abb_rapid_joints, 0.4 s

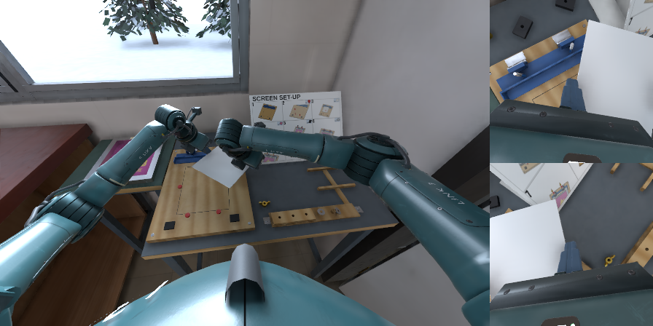R joints 78 8 -86 85 -130 102 108, 528 -27 108, 40 -30 -86, -58 -82 1, 0. L joints 53 27 -43 86 -129 82 3, 607 145 108, 42 -27 -87, -56 -83 -1, 0. Torso joints 373. Base. Head 0 43. Camera 113 0 506, 73 0 -68, 0 -100 0
T_ROB_R: MoveAbsJ [78.5,7.7,-86.4,84.6,-129.9,102.2,108.2], vmax, fine, tool0;
T_ROB_R: g_MoveTo 0.0;
T_ROB_L: MoveAbsJ [53.4,27.4,-42.5,85.6,-129.2,81.8,2.9], vmax, fine, tool0;
T_ROB_L: g_MoveTo 0.0;
Set_torso [372.7];
Set_base [0.0,0.0,0.0];
Set_head [0.0,43.0];

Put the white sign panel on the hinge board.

T_ROB_R: MoveAbsJ [78.5,7.7,-86.2,84.9,-130.2,101.5,108.3], vmax, fine, tool0;
T_ROB_R: g_MoveTo 0.1;
T_ROB_L: MoveAbsJ [53.4,26.9,-42.6,85.6,-128.6,81.9,2.8], vmax, fine, tool0;
Set_base [-5.5,5.3,8.3];
